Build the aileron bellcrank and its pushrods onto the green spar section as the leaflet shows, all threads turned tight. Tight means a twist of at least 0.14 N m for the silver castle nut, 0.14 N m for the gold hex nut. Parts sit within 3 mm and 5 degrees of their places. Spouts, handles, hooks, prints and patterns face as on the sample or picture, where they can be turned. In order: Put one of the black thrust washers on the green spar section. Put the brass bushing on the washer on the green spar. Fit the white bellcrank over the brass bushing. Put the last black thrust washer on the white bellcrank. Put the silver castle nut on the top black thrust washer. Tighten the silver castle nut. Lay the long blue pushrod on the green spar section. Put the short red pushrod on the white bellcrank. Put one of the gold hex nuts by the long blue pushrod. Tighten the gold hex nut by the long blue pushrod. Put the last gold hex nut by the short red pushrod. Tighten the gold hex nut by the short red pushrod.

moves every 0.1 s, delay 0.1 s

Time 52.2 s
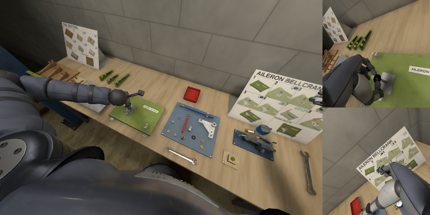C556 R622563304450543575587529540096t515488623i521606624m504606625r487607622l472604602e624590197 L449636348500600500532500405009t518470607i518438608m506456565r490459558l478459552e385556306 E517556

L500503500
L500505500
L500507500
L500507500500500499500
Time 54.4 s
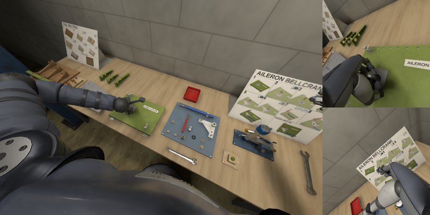C556 R622563304450543575587529540096t515488623i521606624m504606625r487607622l472604602e624590197 L449649348502600501532500405010t518472607i518437608m506455565r490459558l478459552e388560309 E517556

Lt499505500i499494500m500500502r500500502l500500502
Lt500503500m500499504l500501504
Lm500501509r500501506
L500497500i500499500m500501508l501502505
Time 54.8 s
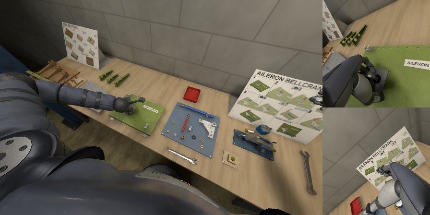C556 R622563304450543575587529540096t515488623i521606624m504606625r487607622l472604602e624590197 L449649348502600501532500405018t517476607i517431608m506455569r490459561l478460555e388560309 E517556

L500492500m500501507r500501505
L500485500m500500503r500500502
L500478499m500500501r500500502l500500501
L500474499m500500499
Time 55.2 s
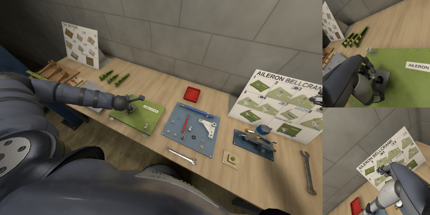C556 R622563304450543575587529540096t515488623i521606624m504606625r487607622l472604602e624590197 L449643348501600501532500405017t517476607i517431608m506456575r490460565l479461559e386558307 E517556

L500473500e494487495
L500477500
L500483500
L500489500
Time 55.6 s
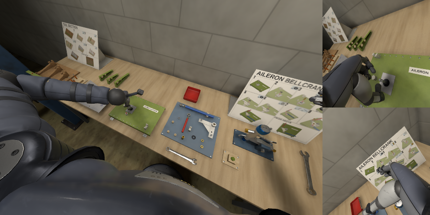C556 R622563304450543575587529540096t515488623i521606624m504606625r487607622l472604602e624590197 L449633348502600501532500405017t517476607i517431608m506457574r490460566l479461559e384554305 E517556

hold
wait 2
Lt500500501i500499502
Lt500505508i500491510m499499511
Lt502518516i501478516m498486534
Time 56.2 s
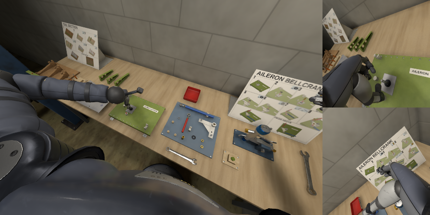C556 R622563304450543575587529540096t515488623i521606624m504606625r487607622l472604602e624590197 L449632348501600501532500405018t517476607i517430609m506457575r490460566l479461559e384554305 E517556

Lt499530516i505469514m499463547
Lt498530508i504476506m501443538
Lt498518501i506489501m502456518
Lt498508498i503496499m501473502
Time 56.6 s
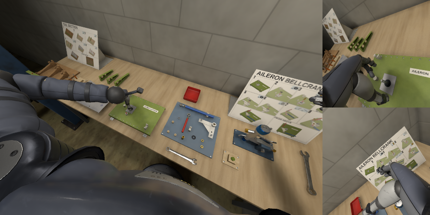C556 R622563304450543575587529540096t515488623i521606624m504606625r487607622l472604602e624590197 L449632348501600501532500405087t516507624i521398625m505413625r490460566l479461559e384554305 E517556

Lm500488499
hold
Lm500496500
L503499498t500488501i500508501m500511500
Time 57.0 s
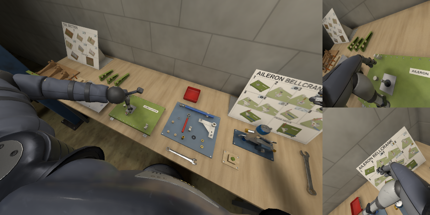C556 R622563304450543575587529540096t515488623i521606624m504606625r487607622l472604602e624590197 L449632348501600501532500405096t515512623i523394624m506395625r490460566l479461559e384554305 E517556

L510499494500501500500t500484501i500512501m500512500
L520499488500502500500t500485501i500513500m500512500
L529498483500503500500t500488500i501511500m500512500
L537498478500503501500t500486500i501512500m500512500
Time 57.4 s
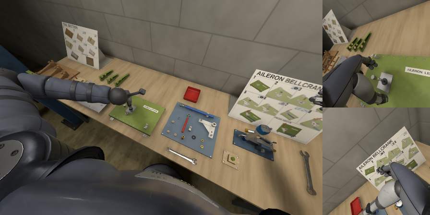C556 R622563304450543575587529540096t515488623i521606624m504606625r487607622l472604602e624590197 L456631345502600501530500405074t515496624i523408625m506407625r490460566l479461559e389555310 E517556

L543499475500504501500t500486500i500513500m500512500e537507533
L545500473499504500500t500488500i500512500m500512500e545508533
L546500473499504500500t500490500i500512500m500512500e548510531
L546501472500504500500t500496500i500507500e552513528
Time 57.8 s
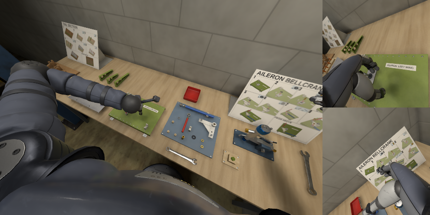C556 R622563304450543575587529540096t515488623i521606624m504606625r487607622l472604602e624590197 L474631334501600500525500403043t515481624i524423625m506423625r490460566l479461559e407559324 E517556

L546502473500505500500t500498500i500502500m500501500r500500499
L545503473500504500500i500503500m500503500r499500500
L545503472500504500500t500499500i500502500m500501500e558518513
L546504472500504500500t500494499i499504499m500504499r500500498l500500498e559514510
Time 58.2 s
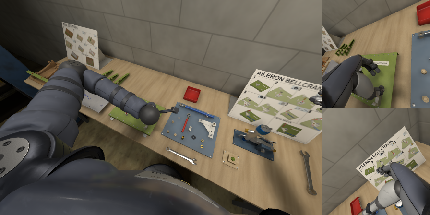C556 R622563304450543575587529540096t515488623i521606624m504606625r487607622l472604602e624590197 L494632322501600501519500402034t515477624i524429625m506428625r490460566l479461559e431567332 E517556

L546505473499505500500t500499500i500501500m501500500r501500500l500500501e562504506
L546506473499505500500t500495499i500503499m500502499r500500499l500500499e565496502
L545507473500504500500t500501500i500501500m500501500r500500501l500500501e564496497
L542507474500504500500t500497500e555504491
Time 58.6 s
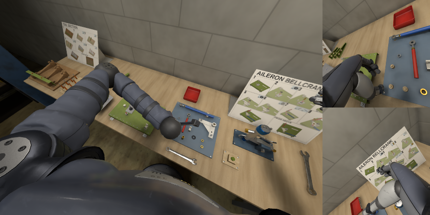C556 R622563304450543575587529540096t515488623i521606624m504606625r487607622l472604602e624590197 L514634311500600500512500401027t515474624i524432625m506431625r490460565l478461559e459568333 E517556

L537506477500504500500t500495499i500501500m500502500r500499498l501500498e543509489
L530505482t500501501i500500501m500500501r500500501l501500501e532508490
L521505487500502500500
L513503493t500504501
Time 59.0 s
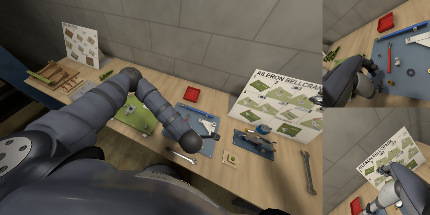C556 R622563304450543575587529540096t515488623i521606624m504606625r487607622l472604602e624590197 L529637302500600500508500400025t515472624i524432625m506432625r490460565l479461559e474571329 E517556

L505501497
L501500499
hold
hold
L499506501
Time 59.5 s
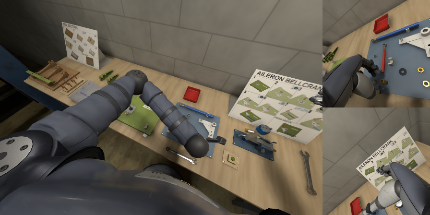C556 R622563304450543575587529540096t515488623i521606624m504606625r487607622l472604602e624590197 L531637300500600500507500400028t515475625i523432626m506431626r490460566l479461560e476571328 E517556

L499511501
L499514501
L500514501
L500513500
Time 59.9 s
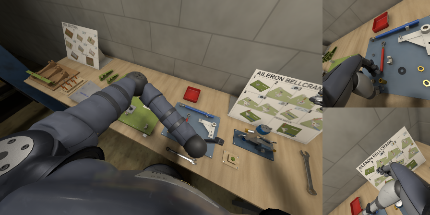C556 R622563304450543575587529540096t515488623i521606624m504606625r487607622l472604602e624590197 L531642301500600500507500400028t515475625i523432626m506431626r490460566l479461560e475574327 E517556

L500511500
L500506500
L500502500
hold
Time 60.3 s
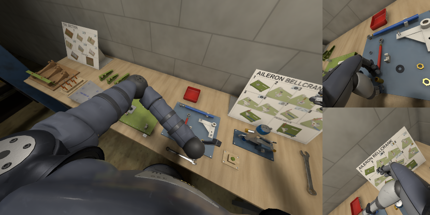C556 R622563304450543575587529540096t515488623i521606624m504606625r487607622l472604602e624590197 L531646301500600500507500400028t515475625i523432626m506431626r490460566l479461560e475576326 E517556

Lt500495500i500506500m500505500
Lt500494500m500506500
Lt500494500i500507500m500506500
Lt500495500i500507500m500506500
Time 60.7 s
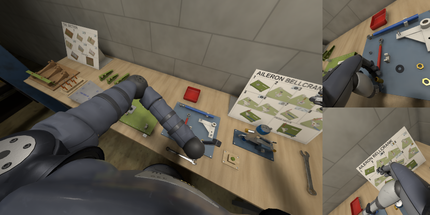C556 R622563304450543575587529540096t515488623i521606624m504606625r487607622l472604602e624590197 L531646301500600500507500400017t515470625i524438626m506437626r490460566l479461560e475576326 E517556

Lt500495500i500507500m500506500
Lt500495500i500507500m500506500
Lt500495499i500507499m500506499
Li500506499m500506499
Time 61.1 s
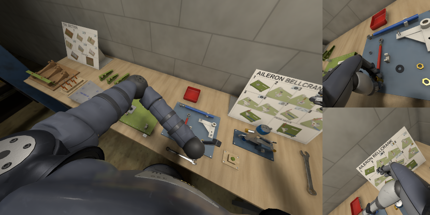C556 R622563304450543575587529540096t515488623i521606624m504606625r487607622l472604602e624590197 L531646301500600500507500400006t515465625i524445626m506443626r490460566l479461560e475576326 E517556

Lt500496499i500503499m500502499
Lt500491497i499503498m500502498r500500498l500500498
Lt501487496i498504498m500503498r500500497l500500497
Lm500504498l501500497
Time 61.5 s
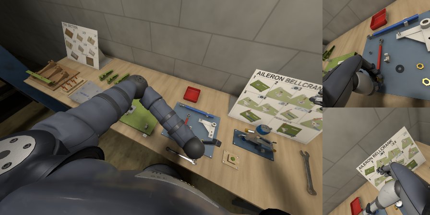C556 R622563304450543575587529540096t515488623i521606624m504606625r487607622l472604602e624590197 L531646301500600500507500400004t515464624i524446625m506443625r490460565l479461558e475576326 E517556

Lt501490497i499506498m500505498r500500497l501500497
Lr500500497
Ll500500498
L499499500r500500497l500500498
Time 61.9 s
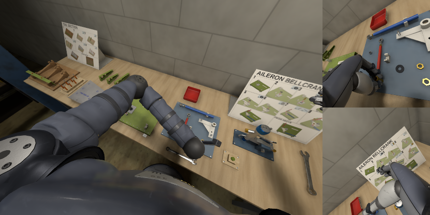C556 R622563304450543575587529540096t515488623i521606624m504606625r487607622l472604602e624590197 L531646301500600500507500400003t515463624i525447625m506443625r490460561l479461555e475576326 E517556

L499494500
L499488501m499506497r500499497l500499498
L495483503e495488506
L490480506e490484509
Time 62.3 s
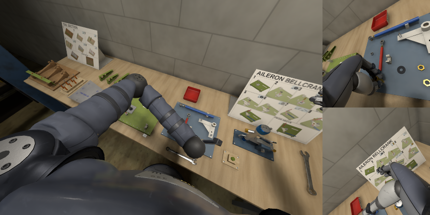C556 R622563304450543575587529540096t515488623i521606624m504606625r487607622l472604602e624590197 L530642301500600500507500400002t515463624i525448625m506444625r491460558l479460553e474573328 E517556

L480476511r499499498l500499498e478481513
L471474517e466480515
L462478523e455477515
L456483526t501491497i498503499r500498499l500499499e445477513
